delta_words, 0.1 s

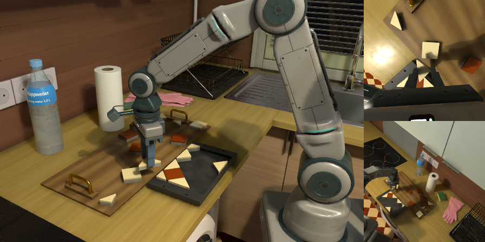R -85 484 774, 0 100 0, -42 0 91, 33. Base. Camera 559, 1 43 90, 100 -2 0

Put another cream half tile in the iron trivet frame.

R right 52 near 5 ccw 10 close 10 B500500500
